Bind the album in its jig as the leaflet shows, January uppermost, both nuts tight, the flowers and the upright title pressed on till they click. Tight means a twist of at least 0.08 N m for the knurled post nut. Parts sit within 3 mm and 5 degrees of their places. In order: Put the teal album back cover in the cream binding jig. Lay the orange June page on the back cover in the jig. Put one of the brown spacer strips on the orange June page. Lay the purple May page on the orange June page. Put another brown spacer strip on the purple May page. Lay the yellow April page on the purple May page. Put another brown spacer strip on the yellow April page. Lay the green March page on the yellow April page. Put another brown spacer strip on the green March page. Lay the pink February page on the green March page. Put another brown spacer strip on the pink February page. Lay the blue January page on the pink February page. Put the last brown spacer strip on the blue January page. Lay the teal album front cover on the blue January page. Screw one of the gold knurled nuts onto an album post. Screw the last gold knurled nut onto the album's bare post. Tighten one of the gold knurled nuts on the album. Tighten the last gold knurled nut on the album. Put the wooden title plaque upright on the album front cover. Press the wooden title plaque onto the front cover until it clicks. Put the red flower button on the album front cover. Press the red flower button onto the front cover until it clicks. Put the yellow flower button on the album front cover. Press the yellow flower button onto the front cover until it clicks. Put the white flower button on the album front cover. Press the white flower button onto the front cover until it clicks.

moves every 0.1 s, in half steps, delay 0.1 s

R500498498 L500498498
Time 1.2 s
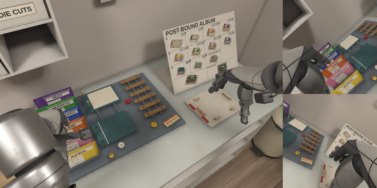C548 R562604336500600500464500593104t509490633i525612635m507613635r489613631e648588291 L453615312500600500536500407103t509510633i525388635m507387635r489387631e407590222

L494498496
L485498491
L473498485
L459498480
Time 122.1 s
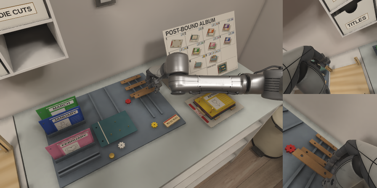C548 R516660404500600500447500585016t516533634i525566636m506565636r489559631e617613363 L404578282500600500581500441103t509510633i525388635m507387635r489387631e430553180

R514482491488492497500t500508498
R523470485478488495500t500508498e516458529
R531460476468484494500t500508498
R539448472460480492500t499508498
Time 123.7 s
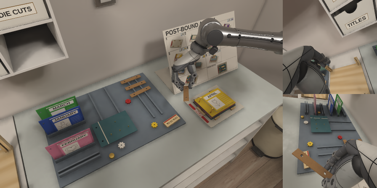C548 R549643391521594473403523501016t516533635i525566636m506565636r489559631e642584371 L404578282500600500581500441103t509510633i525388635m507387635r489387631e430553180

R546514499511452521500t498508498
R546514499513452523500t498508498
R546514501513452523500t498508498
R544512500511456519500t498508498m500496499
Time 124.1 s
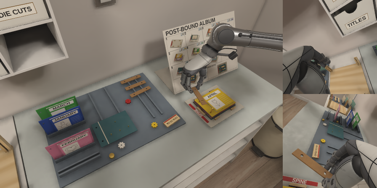C548 R559647392511599489406507468016t516533635i525566636m506565636r489559631e650583366 L404578282500600500581500441103t509510633i525388635m507387635r489387631e430553181

R538512500509462516500t498508498
R528510500509472512500t498508498
R520504499507480510500t498508498
R512502497502488506500t498508498m500496498
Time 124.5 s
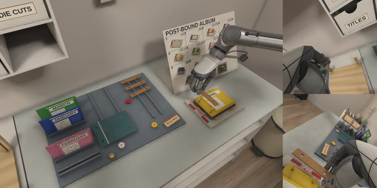C548 R566650393501600498417499445016t516533635i525566636m506565636r489559631e655584362 L404578282500600500581500441103t509510633i525388635m507387635r489387631e430553181

R506500498t498508498
R502498498500498498500t498508498
Rt498508498
Rt498508498
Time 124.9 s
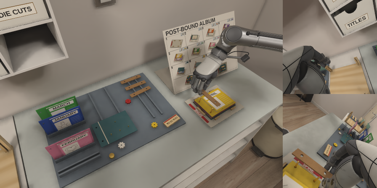C548 R567650393499600498419498441016t516533635i525566636m506565636r489559631e655584362 L404578282500600500581500441103t509510633i525388635m507387635r489387631e430553181

Rt498508498
Rt498508498
Rt497508498
Rt497508498
R500496496t497508498
Rt497508498
Rt497508498
Rt497508498
Rt497508498
R500500498t497508498
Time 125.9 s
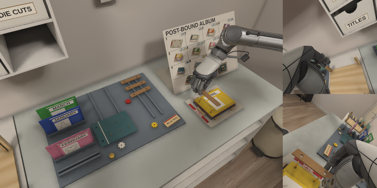C548 R567650393500600498419499441016t516533635i525566636m506565636r489559631e655584362 L404578282500600500581500441103t509510633i525388635m507387635r489387631e430553181

R500502498500500502500t497508498
R500504498t497508498
R502508496t497508498
R502512496t497508498
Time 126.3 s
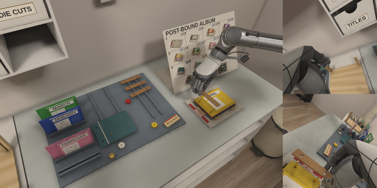C548 R566651393499600498419498441016t516533635i525566636m506565636r489559631e655585362 L404578282500600500581500441103t509510633i525388635m507387635r489387631e430553181

R500516498502502500500t497508498
R500516498t497508498
R500516496t497508498
R500514496t497508498
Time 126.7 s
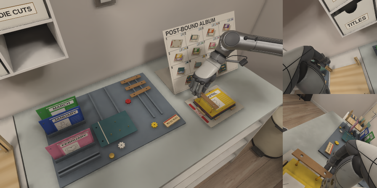C548 R567655393499600499419498442016t516533635i525566636m506565636r489559631e655587361 L404578282500600500581500441103t509510633i525388635m507387635r489387631e430553181

R500512498t497508498
R502510500t497508498
R502510498t497508498
R500508498t497508498
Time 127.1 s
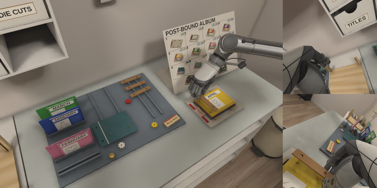C548 R566658393499600499419498442016t516533635i525566636m506565636r489559631e654589360 L404578282500600500581500441103t509510633i525388635m507387635r489387631e430553181

R500504498t497508498
Rt497508498
Rt497508498
Rt497508498
Rt497508498
Rt497508498
R502500496500500502500t497508498
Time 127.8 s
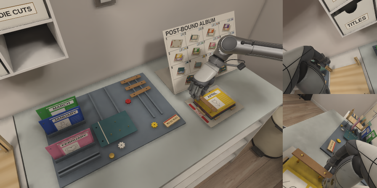C548 R566659393499600499419498442016t516533635i525566636m506565636r489559631e653590360 L404578282500600500581500441103t509510633i525388635m507387635r489387631e430553181

R502504496t497508498
R502510498502500502500t497508498
R500516498502500502500t497508498
R500518498502500502500t497508498
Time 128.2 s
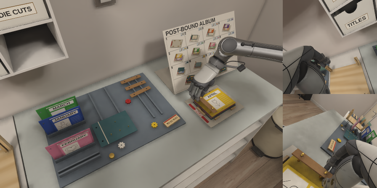C548 R566661393497600499419497442016t516533635i525566636m506565636r489559631e654590360 L404578282500600500581500441103t509510633i525388635m507387635r489387631e430553181

R502512498t497508498
R502506498t499504499i500498499m500498499
R500502498500500502500t500501500i500501500m500499500
R500498498t500499500m500501500r500501500
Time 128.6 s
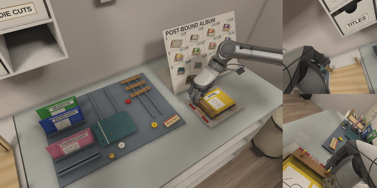C548 R566664393497600500419497442017t516533635i525566635m506565636r489559631e653592359 L404578282500600500581500441103t509510633i525388635m507387635r489387631e430553181

Ri500501500
Rt500499500i500501500m500501500r500502500
Rt500499500i500501500m500501500r500502500
Rt499495500i500505500m500505500r500505500
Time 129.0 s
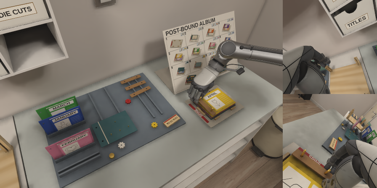C548 R566664393496600500419497442020t515532635i525568636m506567636r489561631e653593358 L404578282500600500581500441103t509510633i525388635m507387635r489387631e430553181

Ri500504500m500505499r500508500
Rt500498499i500502500r500509500
hold
Rt500499500r500503500
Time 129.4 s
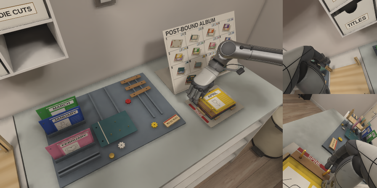C548 R566664393496600500419497442026t515529634i525572636m506572635r489570631e653593358 L404578282500600500581500441103t509510633i525388635m507387635r489387631e430553181

hold
R502496498
R502494498
R500486498
R500474498t500500501
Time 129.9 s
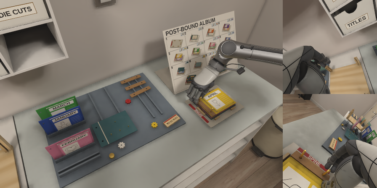C548 R567663393496600500419497442027t515529634i525572635m506572635r489572631e654592358 L404578282500600500581500441103t509510633i525388635m507387635r489387631e430553181

R496462496500502500500t500502500i500499500r500499500
R486452495496506500500t501507498i500496499m500498499
R466450496490512503500t500502500i500499500m500499500
R440456497484520505500
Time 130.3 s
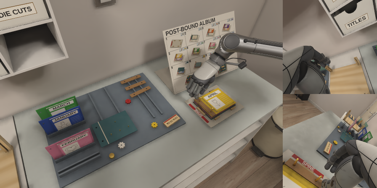C548 R564654392496600498417495445021t516533634i525569635m506571635r489571631e655589360 L404578282500600500581500441103t509510633i525388635m507387635r489387631e430553181

R416468495478528507500
R397480494472536510500t500499500i500501500
R388486494470540510500
R381490493468542510500
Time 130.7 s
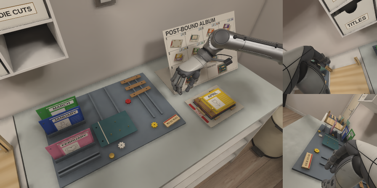C548 R544649391488598482407483468024t515531635i525570635m506571635r489571631e646594363 L404578282500600500581500441103t509510633i525388635m507387635r489387631e430553181

R381492491469542512500
R381494491471544512500
R381492491471544512500
R381492491471542512500
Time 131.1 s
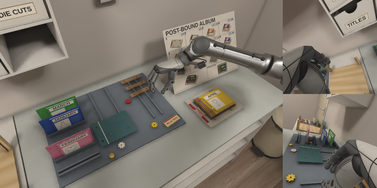C548 R517647389473590465404473503024t515530634i525571635m506571635r489571631e632604364 L404578282500600500581500441103t509510633i525388635m507387635r489387631e430553181

R381494491471542512500
R383494490470544510500
R383494488470544510500
R381494489471544512500e401568449
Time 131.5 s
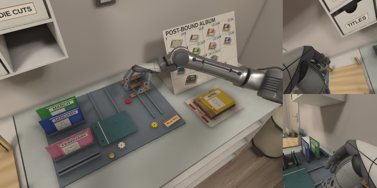C548 R490645387455578456413472540024t515530634i525571635m506571635r489571631e616615362 L404578282500600500581500441103t509510633i525388635m507387635r489387631e430553181

R381494489471544512500e388572432
R381494487471544512500e377566419
R387496486472542510500
R399496486474538507500
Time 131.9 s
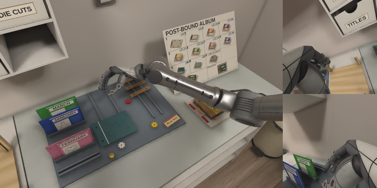C548 R463643385436562456432479570024t515530634i525571635m506571635r489571631e593628349 L404578282500600500581500441103t509510633i525388635m507387635r489387631e430553180

R419498488480532507500
R441498491486524505500
R464500494490516503500e452502471
R484500497496510502500e480498493
